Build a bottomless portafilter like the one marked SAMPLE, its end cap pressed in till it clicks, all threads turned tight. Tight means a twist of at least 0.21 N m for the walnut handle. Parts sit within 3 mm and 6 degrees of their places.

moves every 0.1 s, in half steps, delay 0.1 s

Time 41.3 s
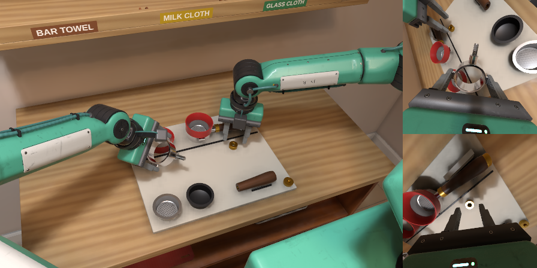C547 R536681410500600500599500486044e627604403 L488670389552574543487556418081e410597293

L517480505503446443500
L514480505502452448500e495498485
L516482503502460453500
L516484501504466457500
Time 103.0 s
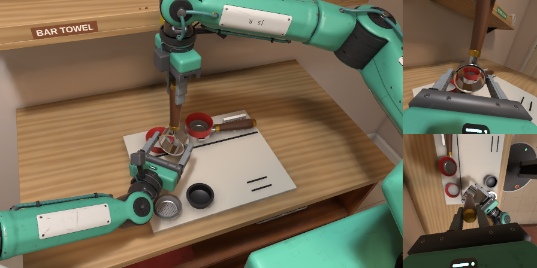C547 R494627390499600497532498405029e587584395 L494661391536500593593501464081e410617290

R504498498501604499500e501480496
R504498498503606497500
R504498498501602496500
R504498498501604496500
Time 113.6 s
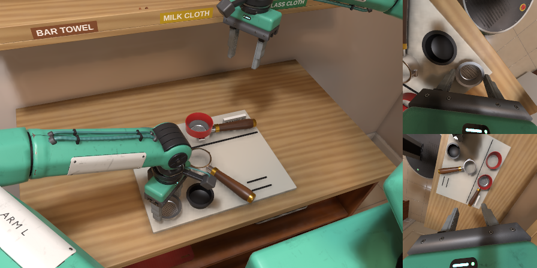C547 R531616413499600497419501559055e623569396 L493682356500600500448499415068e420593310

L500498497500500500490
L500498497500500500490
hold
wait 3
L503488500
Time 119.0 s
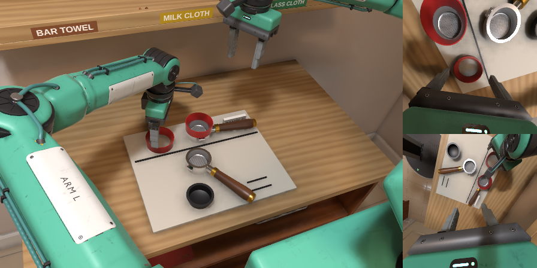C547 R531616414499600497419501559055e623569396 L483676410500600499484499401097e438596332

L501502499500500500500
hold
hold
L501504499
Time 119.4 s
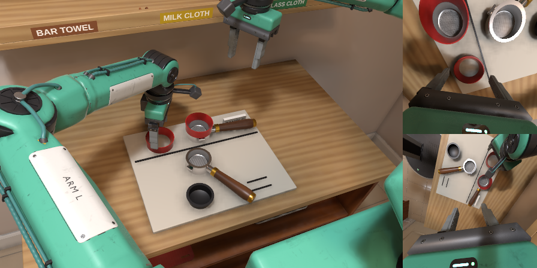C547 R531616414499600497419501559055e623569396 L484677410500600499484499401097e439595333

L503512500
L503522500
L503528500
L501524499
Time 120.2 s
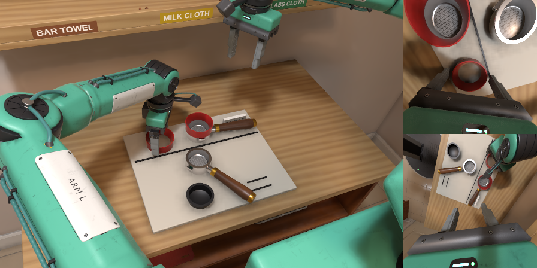C547 R531616414499600497419501559055e623569396 L484684411500600499484499401097e440599334

L500498497500500500460
L501498499500500500460
L501498499500500500460
L501498499500500500490
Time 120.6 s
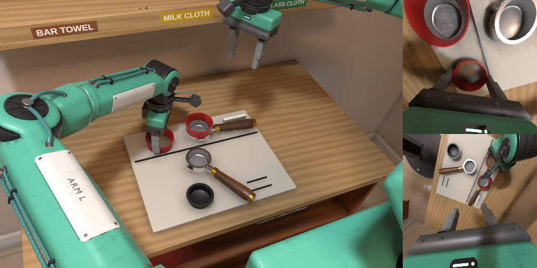C547 R531616414499600497419501559055e623569396 L484684411500600499484499401079e440600334

L500498497500500500490
L500498497500500500490
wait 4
L501490499
L504478496500498500500
L515462489500494500500
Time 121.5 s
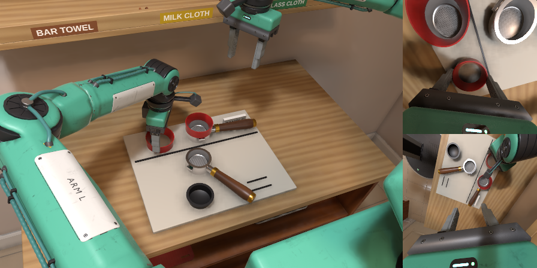C547 R531617414499600497419501559055e623569396 L484682410500600499485499401079e439599334

L529450480501488501500
L548446468501482501500e506464500
L567454456500476500500e510462501
L578470447500472500500e516468506
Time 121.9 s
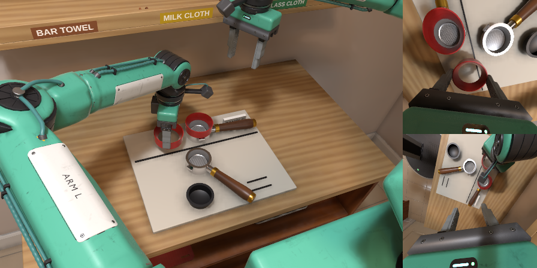C547 R531616413499600497419501559055e623569396 L497671402500600500501500400079e440591333

L582488445500472500500
L571502451499476499500
L553512462499482499500
L531514477500490500500
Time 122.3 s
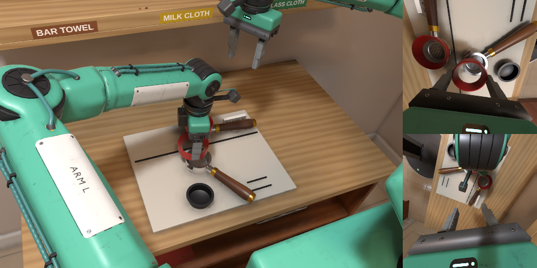C547 R531616414499600497419501559055e623569396 L510672394500600499517499401079e443588335

L516512488500494500500
L504506496
hold
L499498499
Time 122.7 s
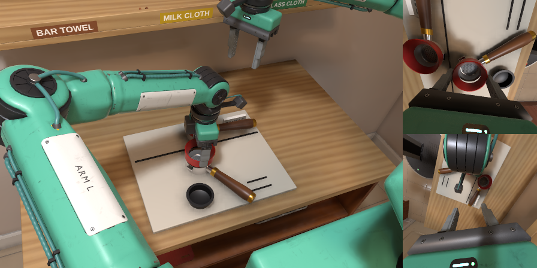C547 R531616414499600497419501559055e623569396 L512674392500600499519499402079e444589336

L501498499
hold
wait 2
L499502499
L499504499
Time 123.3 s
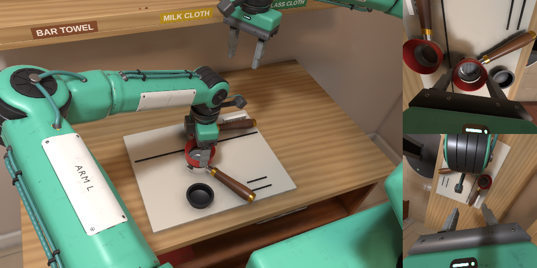C547 R531616414499600497419501559055e623569396 L512674392500600499519499402079e444589336

L500508500499500499500
L501510499
L501510499
L500508497
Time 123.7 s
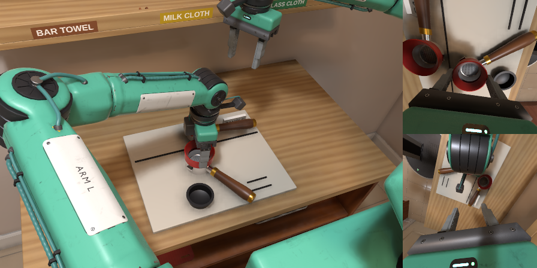C547 R531616414499600497419501559055e623569396 L512676393501600498519498402079e445591336

L500504497
L500502497
hold
L501498499
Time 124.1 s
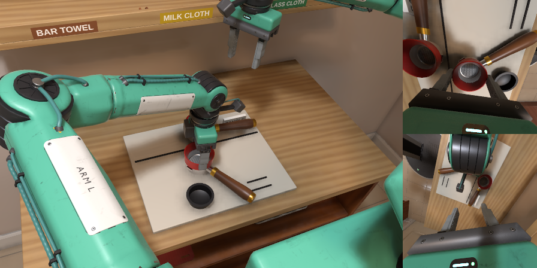C547 R531616414499600497419501559055e623569396 L512677393501600498519498402079e444591336

hold
hold
L500498497500500500518
hold
hold
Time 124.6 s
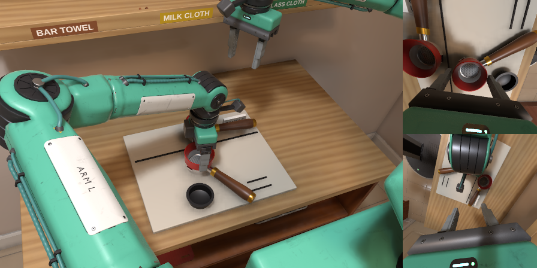C547 R531616414499600497419501559055e623569396 L512677393501600498519498402097e444591336

hold
L501494499
L501484499
L498468496e503478497
L495450493e495472490
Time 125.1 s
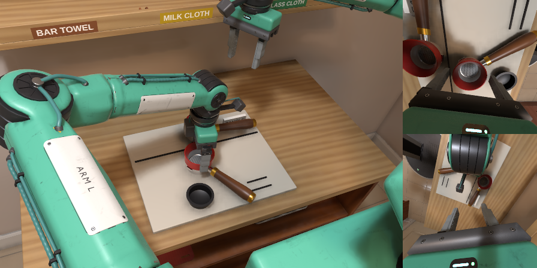C547 R531617414499600497419501559055e623569396 L512675393501600498519498402097e444588336

L489434485e483470480
L480426471e474464469
L468426455e467458456
L457430440e453462441
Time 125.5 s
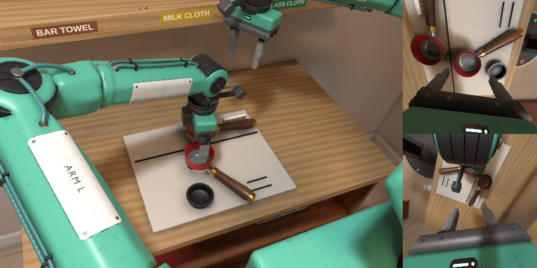C547 R531617414499600497419501559055e623569396 L508660388501600499519499402097e439579328

L450438427
L444446422
L445456423
L451464432
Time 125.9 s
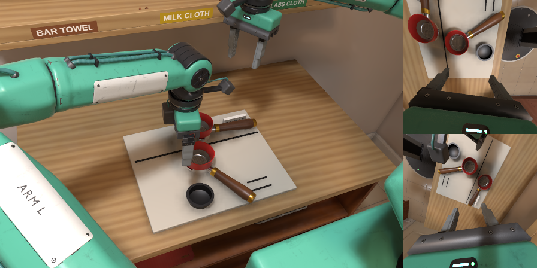C547 R531616413499600497419501559055e623569396 L497648373501600499519499402097e426574311

L462472447
L476482464
L488490481
L497496492e500494494
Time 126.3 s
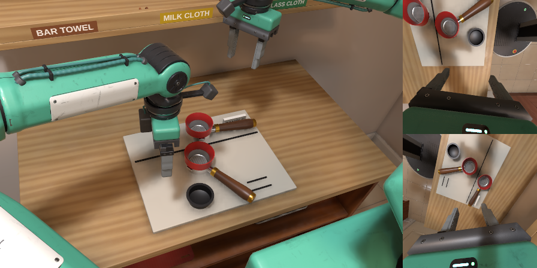C547 R531616413499600498419501559055e623569396 L489642362501600499519499402097e420574301

hold
hold
hold
hold
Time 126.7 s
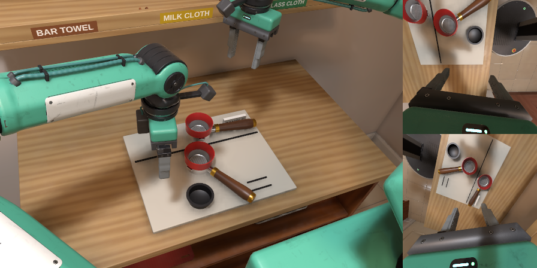C547 R531616414499600497419501559055e623569396 L489642362500600499519499402097e420573301

hold
hold
hold
hold
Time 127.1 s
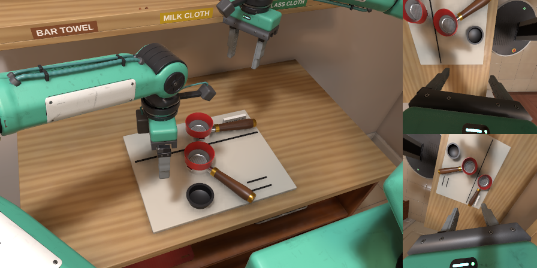C547 R531616413499600498419501559055e623569396 L489642362500600499519498402097e420573301

hold
hold
hold
hold
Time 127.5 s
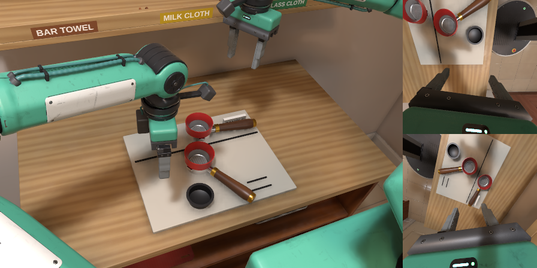C547 R531616413499600498419501559055e623569396 L489642362500600499519498402097e420573301

done
